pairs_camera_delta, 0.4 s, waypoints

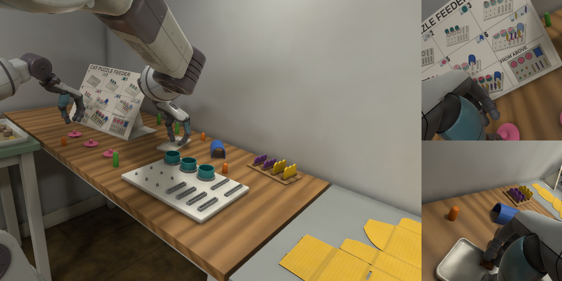R -142 -7 1240, -7 93 35, 94 18 -30, 22, tips 22 37 153, 34 79 155, 9 79 154. L -582 -93 1229, -8 93 36, -42 30 -86, 22, tips 21 -37 153, 34 -79 155, 9 -80 155. Base. Camera 473, 8 -93 -35

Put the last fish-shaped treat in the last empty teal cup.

R: position x=-8 y=+2 z=+4 grip=+1 thumb thumb_x=+0 thumb_y=-1 thumb_z=+0 index index_x=+0 index_y=+0 index_z=+0 middle middle_x=+0 middle_y=+0 middle_z=+0 | L: position x=+0 y=+0 z=+0 grip=-1 thumb thumb_x=+0 thumb_y=+0 thumb_z=+0 index index_x=+0 index_y=+0 index_z=+0 middle middle_x=+0 middle_y=+0 middle_z=+0 | base forward=+0 left=+0 turn_left=+0.0
